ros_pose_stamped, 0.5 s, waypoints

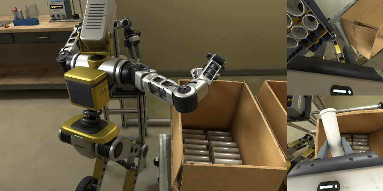R 282 -438 903, 44 44 -79, 61 -79 -9, 41. L 399 1 941, -17 -33 -93, -37 -85 37, 53. Base. Camera -796 -694 1483, 75 41 -51, 46 -89 -4
right_pose: {position: {x: 0.2817, y: -0.4376, z: 0.9032}, orientation: {x: -0.899, y: -0.292, z: -0.293, w: 0.147}}
right_gripper: {position: 0.0413}
left_pose: {position: {x: 0.3995, y: 0.0013, z: 0.9413}, orientation: {x: 0.961, y: -0.201, z: -0.049, w: 0.182}}
left_gripper: {position: 0.0533}
base: {forward: 0.0000, left: 0.0000, turn_left: 0.000}

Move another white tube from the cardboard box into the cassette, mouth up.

right_pose: {position: {x: 0.2947, y: -0.3488, z: 0.9379}, orientation: {x: -0.825, y: -0.446, z: -0.304, w: 0.170}}
right_gripper: {position: 0.0277}
left_pose: {position: {x: 0.3719, y: -0.1432, z: 0.9676}, orientation: {x: 0.893, y: -0.222, z: -0.107, w: 0.377}}
left_gripper: {position: 0.0573}
base: {forward: 0.0000, left: 0.0001, turn_left: 0.000}
